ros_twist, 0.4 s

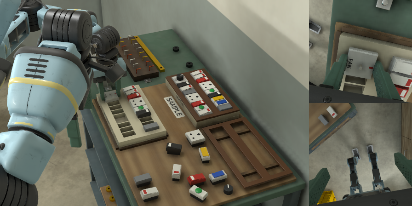R 427 -63 358, 0 0 -100, 0 -100 0, 110. L 388 446 54, 0 0 -100, 91 41 0, 44. Base. Camera 628 -751 934, -6 79 -60, 100 6 -2

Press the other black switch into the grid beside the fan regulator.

right_twist: {linear: {x: 0.000, y: 0.000, z: 0.000}, angular: {x: 0.00, y: 0.00, z: 0.00}}
right_gripper: {position: 0.110}
left_twist: {linear: {x: 0.000, y: 0.001, z: 0.013}, angular: {x: -0.01, y: 0.00, z: 0.00}}
left_gripper: {position: 0.056}
cmd_vel: {linear: {x: 0.000, y: 0.000}, angular: {z: 0.000}}
